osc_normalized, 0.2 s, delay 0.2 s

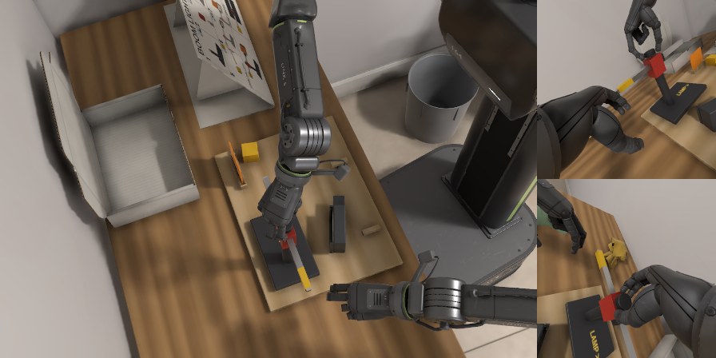R 584 54 209, -1 -2 -100, 88 48 -2, 28, tips 11 20 104, 20 61 105, 5 60 104, -8 34 48, -18 35 43. L 542 214 149, 15 -36 -92, -84 45 -31, 52, tips 13 -7 104, 20 -71 105, 5 -72 105, -9 -34 55, -18 -33 50. Base. Camera 769 477 1289, -17 -43 -89, -87 49 -7

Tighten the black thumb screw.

[0.001, 0.000, -0.009, 0.006, -0.002, 0.437, 0.51, 0.002, 0.019, -0.003, 0.000, -0.020, 0.000, 0.000, 0.006, 0.000, 0.000, 0.000, 0.000, 0.000, 0.000, 0.000, 0.000, 0.000, 0.000, 0.000, 0.000, 0.000, -0.28, 0.000, 0.000, 0.000, 0.000, 0.000, 0.000, 0.000, 0.000, 0.000, 0.000, 0.000, 0.000, 0.000, 0.000, 0.000, 0.000, 0.000, 0.000]
